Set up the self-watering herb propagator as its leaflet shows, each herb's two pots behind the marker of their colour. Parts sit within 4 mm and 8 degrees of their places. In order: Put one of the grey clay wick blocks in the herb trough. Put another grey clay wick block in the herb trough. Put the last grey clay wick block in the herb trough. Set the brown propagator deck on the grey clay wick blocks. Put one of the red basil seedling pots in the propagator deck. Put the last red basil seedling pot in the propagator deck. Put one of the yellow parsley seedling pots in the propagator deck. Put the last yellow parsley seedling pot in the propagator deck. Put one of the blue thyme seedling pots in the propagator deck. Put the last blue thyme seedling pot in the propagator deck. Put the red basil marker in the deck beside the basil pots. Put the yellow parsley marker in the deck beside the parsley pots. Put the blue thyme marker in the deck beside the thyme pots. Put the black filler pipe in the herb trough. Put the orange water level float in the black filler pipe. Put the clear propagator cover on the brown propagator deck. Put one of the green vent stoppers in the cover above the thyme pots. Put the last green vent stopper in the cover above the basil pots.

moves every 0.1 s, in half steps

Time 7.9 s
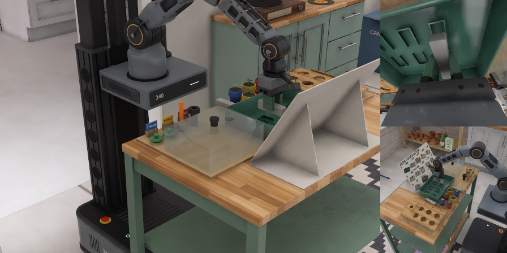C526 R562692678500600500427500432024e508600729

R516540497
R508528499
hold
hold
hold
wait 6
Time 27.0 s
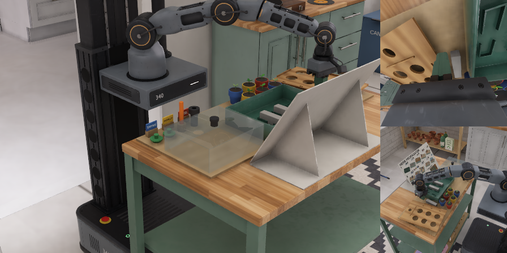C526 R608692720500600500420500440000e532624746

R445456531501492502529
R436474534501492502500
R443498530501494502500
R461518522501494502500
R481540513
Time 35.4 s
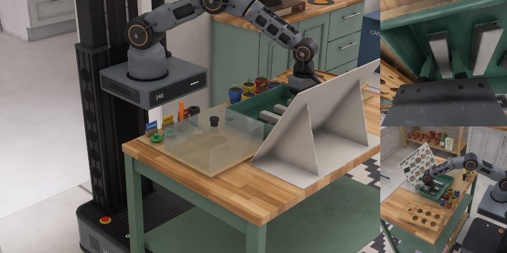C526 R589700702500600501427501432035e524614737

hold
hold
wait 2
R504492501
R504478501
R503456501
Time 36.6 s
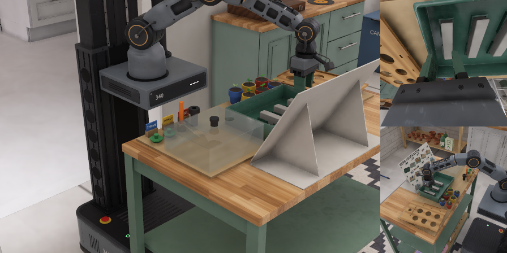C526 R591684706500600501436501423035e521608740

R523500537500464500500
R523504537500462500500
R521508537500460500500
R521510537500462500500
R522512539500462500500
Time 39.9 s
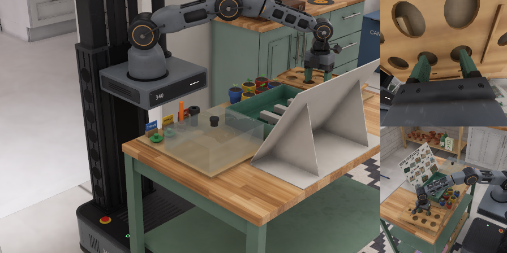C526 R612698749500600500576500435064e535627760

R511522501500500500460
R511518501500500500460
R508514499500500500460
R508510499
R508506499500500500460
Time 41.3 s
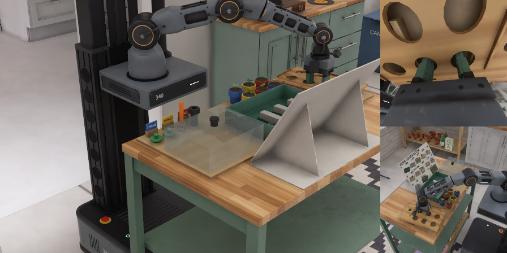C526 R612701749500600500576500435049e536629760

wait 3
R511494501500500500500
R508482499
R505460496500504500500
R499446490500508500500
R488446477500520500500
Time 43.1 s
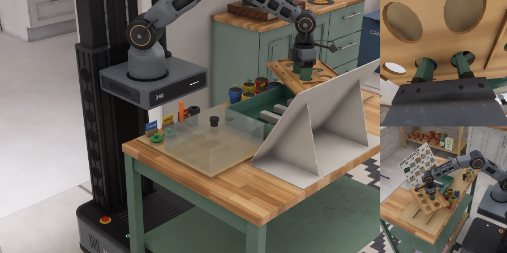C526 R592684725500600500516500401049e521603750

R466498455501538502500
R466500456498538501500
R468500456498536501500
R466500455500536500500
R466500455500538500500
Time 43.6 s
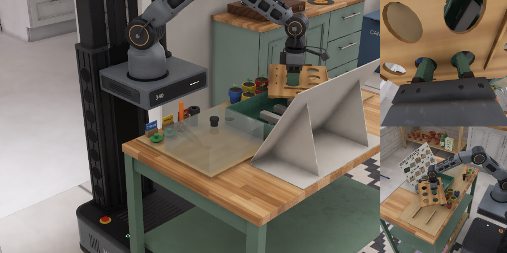C526 R583683714500600500485500401049e515598745

R466502455500536500500
R466502455500536500500
R466504455500538500500
R466504456500538500500
R466506456500536500500
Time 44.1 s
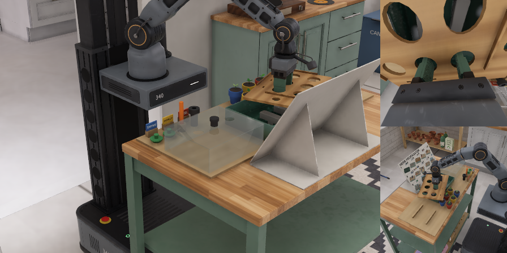C526 R573684702500600500451500413049e510595740

R466510455500536500500
R469514458500532500500
R474516467498528501500
R483518480498518501500
R495516491500508500500
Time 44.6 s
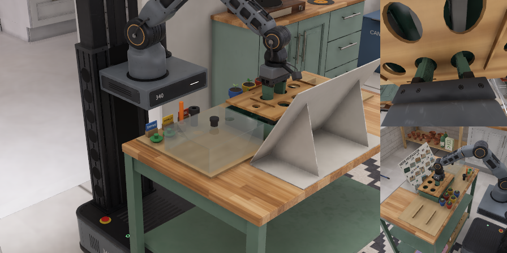C526 R564687691500600500427500431049e507595735

R501510497
hold
R503500501
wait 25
R503502501
R504504501
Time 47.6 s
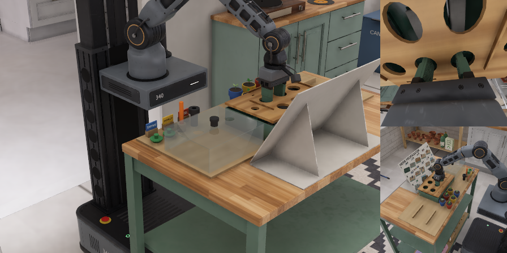C526 R564688691500600500427500432049e507596735

R504508501
R504510501
R503510501
R501508502
R496506501
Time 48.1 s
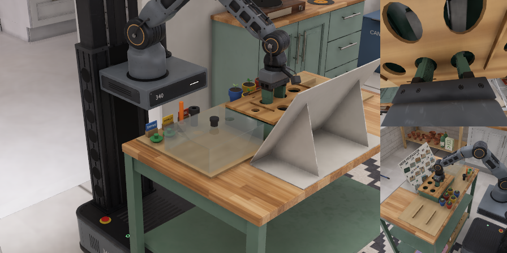C526 R564690690501600499427500432049e508596735

R494506502
hold
R503506501
R504508501
hold
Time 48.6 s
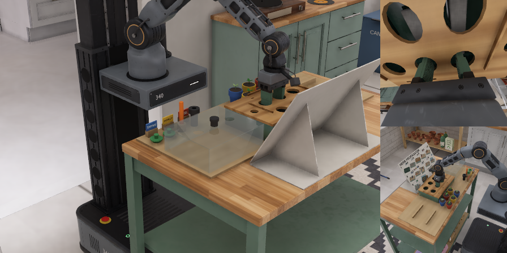C526 R563691691500600500426500432049e508597734

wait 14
R504504501500500500515
hold
hold
hold
hold
hold
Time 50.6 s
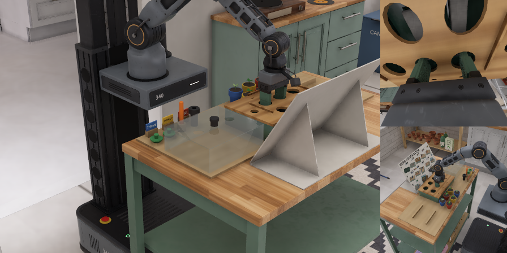C526 R563691691500600500427500432063e508597734

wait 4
R500504500
hold
R501502502
hold
hold
R503502501
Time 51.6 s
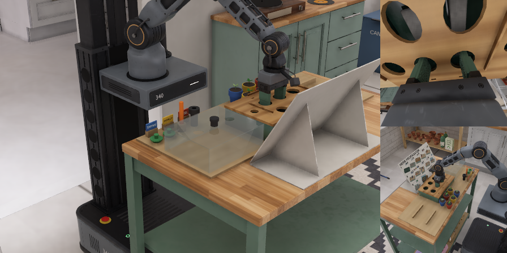C526 R563691691500600500427500432063e508597734

R503494501
R503482501
R503468501
R501460504
R499462522
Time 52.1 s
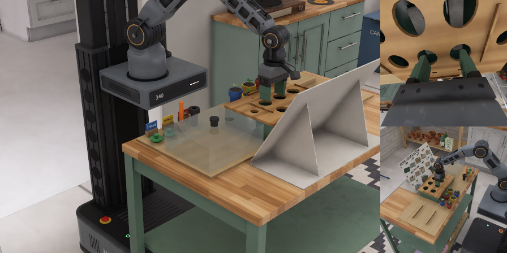C526 R563685691500600500427500432063e506594736

R497468541
R495478567
R493486587
R492494596
R492500596
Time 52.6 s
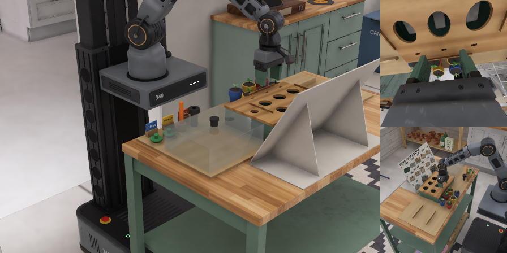C526 R561679709500600500427500432063e500586746

R493508585
R496516569
R498526545
R500532525
R501530510
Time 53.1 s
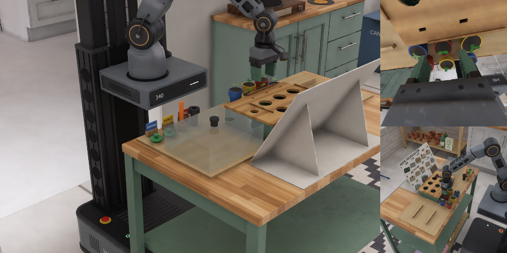C526 R559683725500600500427500432063e500584752

R503522503
R503514501
hold
hold
hold
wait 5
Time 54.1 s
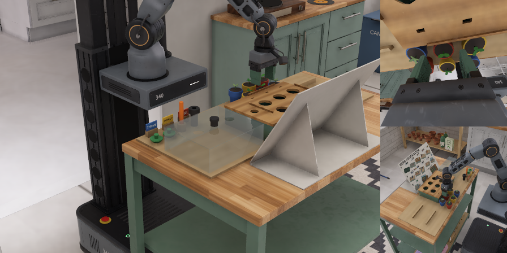C526 R559686725500600500426500432063e501585752

R503514501
R502528499
R504534499
R504534501
R503532501
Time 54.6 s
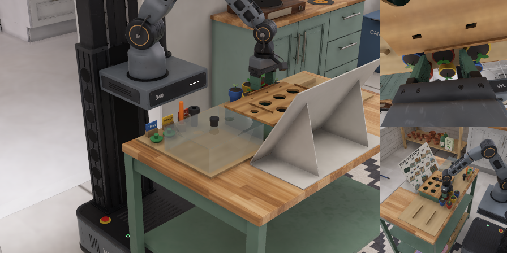C526 R559692725500600501426500432063e504587750

R503528501500500500460
R503520501500500500460
R503514501500500500460
R503508501500500500460
R503504501500500500460
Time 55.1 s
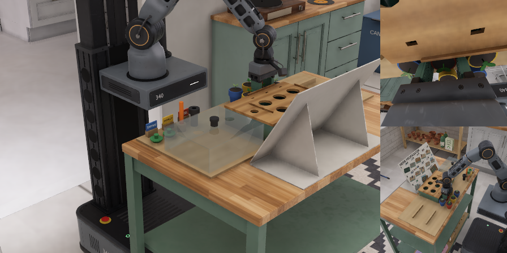C526 R559696725500600501426501432049e506588750

R504502501500500500490
R504502501500500500490
R503504501500500500490
hold
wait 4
R503492501
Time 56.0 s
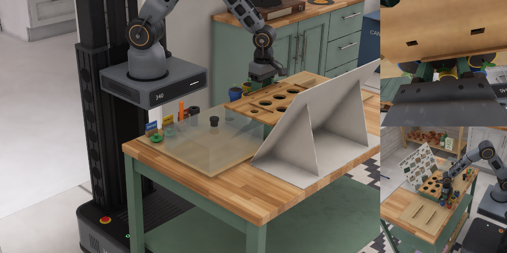C526 R559696725501600501426501432048e506588750

R503476501
R503450501
R504430501
R508414497
R514406491
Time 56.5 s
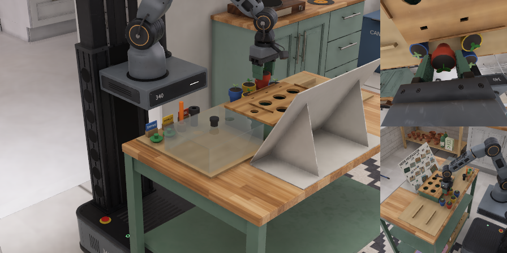C526 R560678725501600500427501432048e499583752

R527416480
R542440469
R561472456
R574494444
R582516437
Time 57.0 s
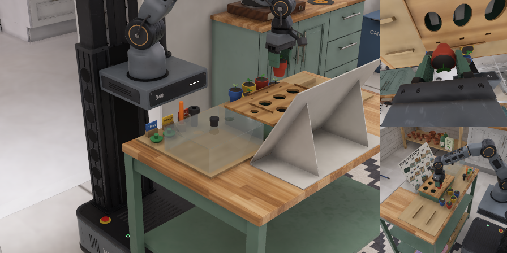C526 R573667713500600501427501432048e503587749

R584532436498500501500
R581538439
R573536442
R564532451
R552526461
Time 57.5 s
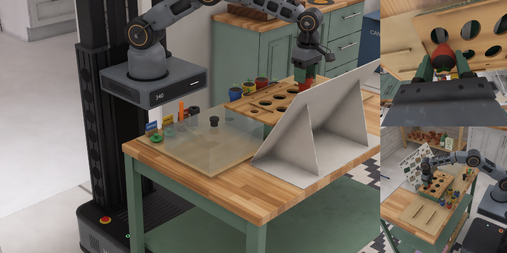C526 R592676698499600500427500432048e520608738

R534518476
R521514487
hold
hold
hold
hold
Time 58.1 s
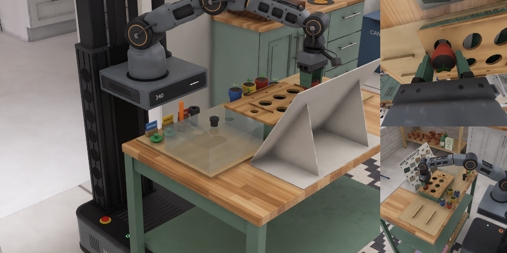C526 R595677696500600500427500432048e524615736

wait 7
R508502497
hold
hold
hold
hold
hold
hold
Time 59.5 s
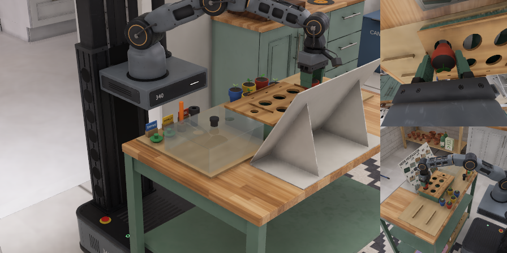C526 R595678696500600500427500432048e524615736

R504506501
R506510500
R506516500
R506522500
R504528501
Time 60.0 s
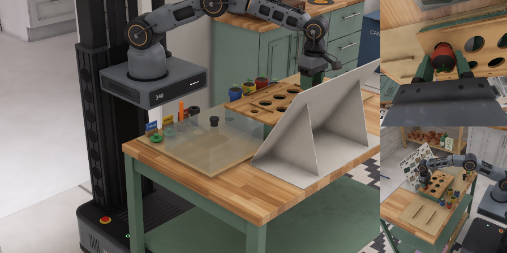C526 R595681696500600500427500432048e524616736

R504532501
R504530499
R504524499
R504516499
R504510501
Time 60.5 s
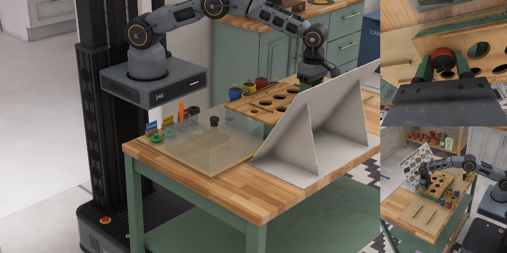C526 R595687696500600500427500432048e525618735

hold
hold
R506504500500500500512
hold
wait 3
R504502499
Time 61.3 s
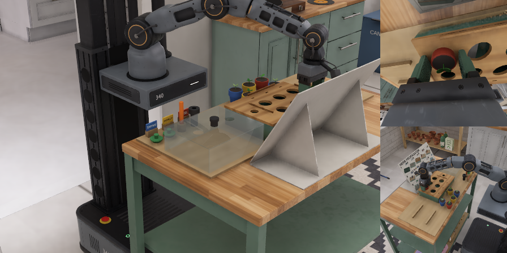C526 R595687696500600500427500432060e525618735

hold
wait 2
R504490501
R504478501
R503462501
R500456506
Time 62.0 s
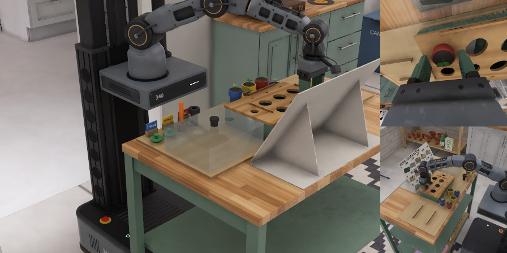C526 R595682696500600500427500432060e524616736

R489462525
R474478547501500502503
R460492568
R448504585
R443514593
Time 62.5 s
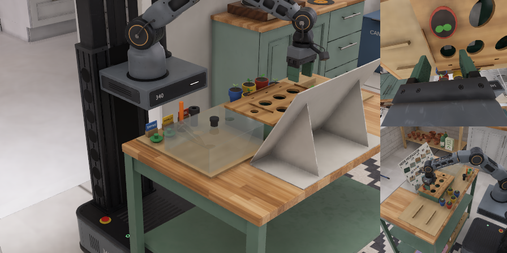C526 R586677710500600500426500432063e516600744

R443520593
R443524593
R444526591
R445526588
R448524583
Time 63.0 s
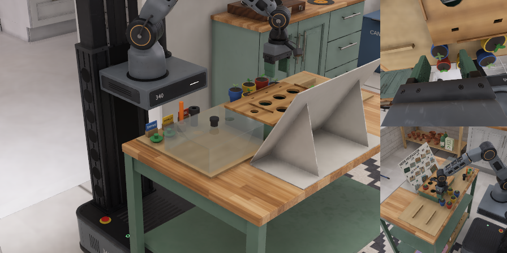C526 R572681732500600500426500432063e506587755

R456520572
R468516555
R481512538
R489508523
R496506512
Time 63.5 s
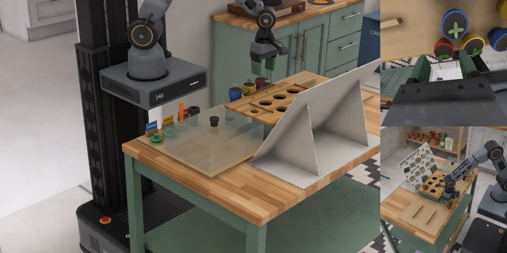C526 R562685748500600500426500432063e501583761

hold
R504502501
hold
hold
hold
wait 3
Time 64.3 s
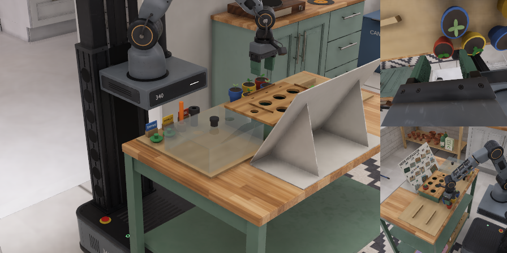C526 R561685748500600500426500432063e501583761

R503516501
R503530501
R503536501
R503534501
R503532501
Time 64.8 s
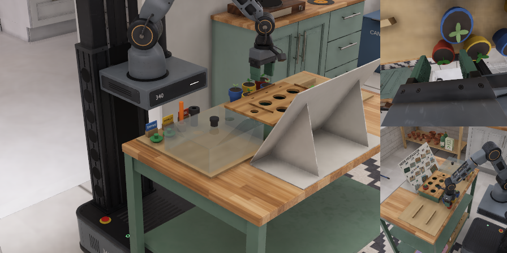C526 R561691748500600500426500432063e504586760

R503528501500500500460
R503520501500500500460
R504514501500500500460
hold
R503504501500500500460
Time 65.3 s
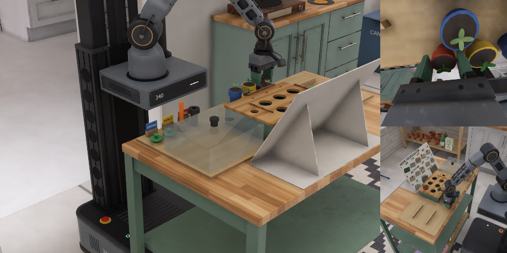C526 R561696748500600500426500432049e507587760

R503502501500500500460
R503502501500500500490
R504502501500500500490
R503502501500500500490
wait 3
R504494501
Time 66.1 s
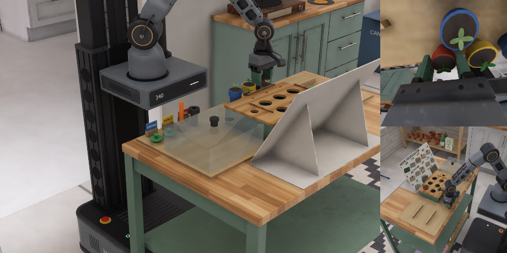C526 R561696748500600500426500432048e507587760

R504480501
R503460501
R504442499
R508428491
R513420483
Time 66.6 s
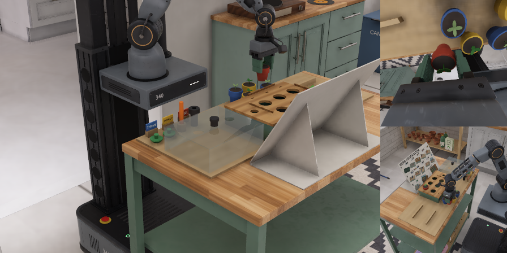C526 R562681747500600500426501432048e500583761

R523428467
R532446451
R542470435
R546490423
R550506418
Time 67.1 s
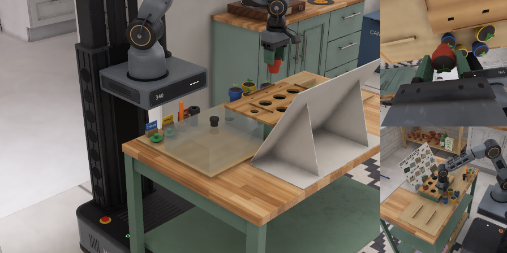C526 R571671731500600501426500432048e501584756

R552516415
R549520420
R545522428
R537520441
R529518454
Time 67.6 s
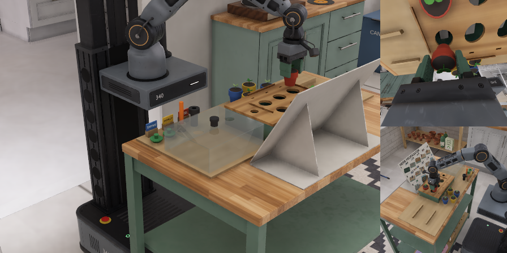C526 R581675712500600501426500432048e512595746

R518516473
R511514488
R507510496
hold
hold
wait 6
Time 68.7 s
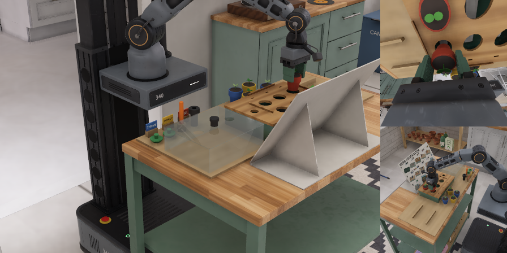C526 R583677709500600500426500432048e515598744

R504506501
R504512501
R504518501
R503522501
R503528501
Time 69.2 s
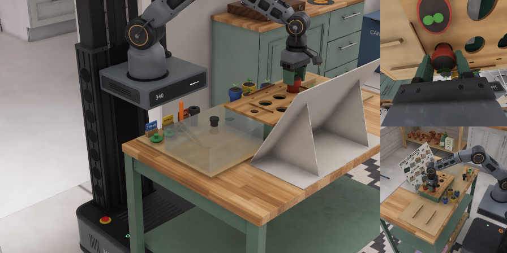C526 R583681709500600500426500432048e515599743

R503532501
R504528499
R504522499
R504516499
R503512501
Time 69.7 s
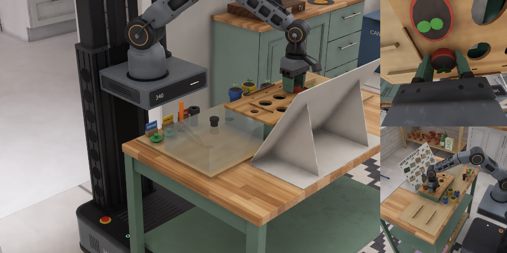C526 R583687709500600500426500432048e517601742

hold
hold
hold
R504502501500500500512
hold
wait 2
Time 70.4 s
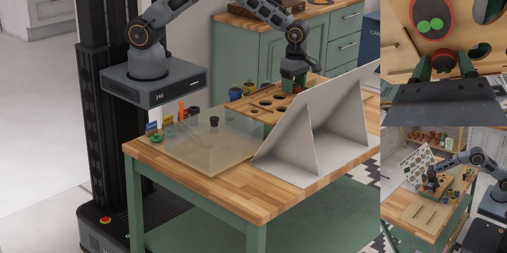C526 R583687709500600500426500432060e517601742

hold
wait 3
R503494501
R503482501
R502466499
R498458501
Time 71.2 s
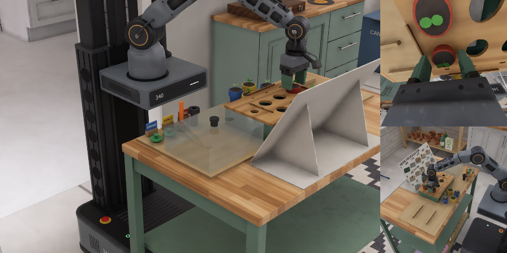C526 R583683709500600500426500432060e516600743

R482460502
R462470506500500500506
R437484508
R418496508
R408508510
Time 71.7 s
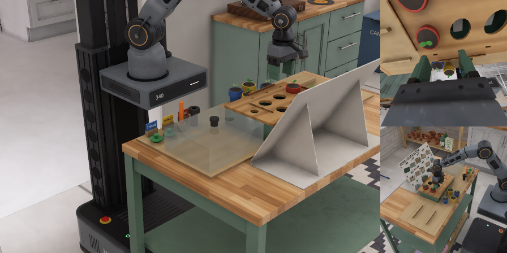C526 R570676710501600500426501432060e505589746

R409516512
R415522512
R427526510
R447532505
R470536504
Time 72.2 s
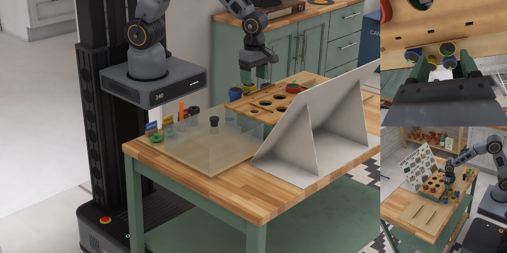C526 R549680713501600500426501432066e493581749

R488530502
R498522501501500502500
hold
R503506501
hold
hold
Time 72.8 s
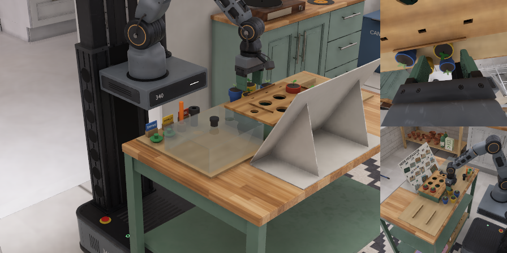C526 R546686713500600500426501432066e494582748

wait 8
R503504503
hold
hold
hold
hold
hold
hold
R503516501
R502528499
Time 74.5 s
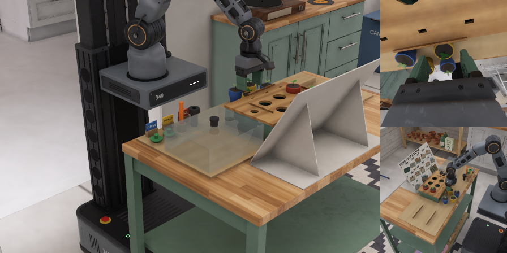C526 R546686713500600500426501432066e494582748

R502536499
R502534499
R503530501
R503526501500500500460
R503520501500500500460
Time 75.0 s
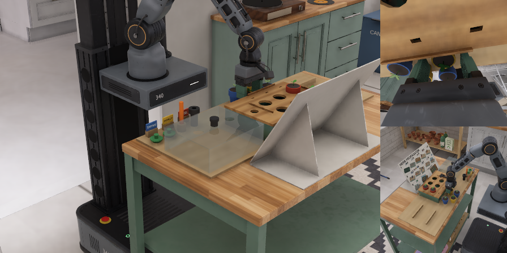C526 R546694713500600500426501432066e498585745

R503514501500500500460
R503508501
hold
R503504501500500500460
R503502501501500502460
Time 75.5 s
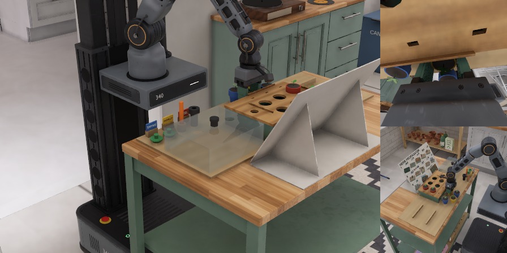C526 R546696713501600500426501432049e499585745

R503502501501500502490
R503504501500500500490
R503504501500500500490
hold
hold
